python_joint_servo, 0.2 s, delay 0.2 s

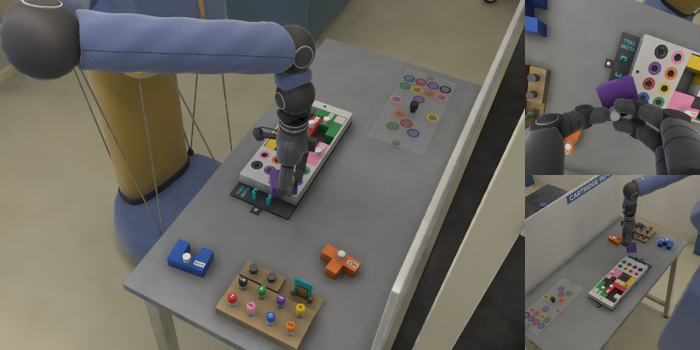R joints 114 40 -118 113 -71 13 46, 708 -213 969, -1 2 -100, -42 91 3, 4, tips 0 -15 157, 15 11 159, -15 11 160. Torso joints 673. Base. Camera 1200 -902 1916, -43 52 -74, 76 65 1
arm.servo_j([1.994, 0.697, -2.054, 1.973, -1.242, 0.228, 0.803])
arm.gripper.move(0.004)
arm.move_thumb(0.000, -0.015, 0.157)
arm.move_index(0.015, 0.011, 0.159)
arm.move_middle(-0.015, 0.011, 0.160)
torso.move(0.673)
base.move(0.000, 0.000, 0.000)

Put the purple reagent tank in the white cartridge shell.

arm.servo_j([1.959, 0.602, -1.967, 2.122, -1.233, 0.183, 1.455])
arm.gripper.move(0.000)
arm.move_thumb(0.000, -0.008, 0.154)
arm.move_index(0.015, 0.005, 0.156)
arm.move_middle(-0.015, 0.005, 0.157)
